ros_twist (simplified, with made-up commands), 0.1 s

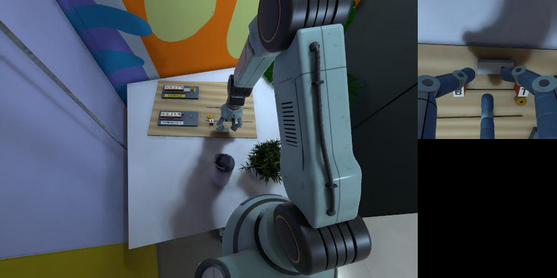R 446 20 821, 1 7 -100, 64 76 6, 38, tips 0 -27 146, 24 13 147, -23 14 147. Base. Head -12 63. Camera 30 197 1545, 44 -9 -89, -21 -98 0

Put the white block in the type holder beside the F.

twist: {linear: {x: 0.007, y: 0.025, z: -0.001}, angular: {x: -0.05, y: 0.17, z: -1.95}}
gripper: {position: 0.038}
thumb: {thumb_x: 0.000, thumb_y: 0.000, thumb_z: 0.000}
index: {index_x: 0.000, index_y: 0.000, index_z: 0.000}
middle: {middle_x: 0.000, middle_y: 0.000, middle_z: 0.000}
cmd_vel: {linear: {x: 0.000, y: 0.000}, angular: {z: 0.00}}
head: {pan: 0.00, tilt: 0.00}
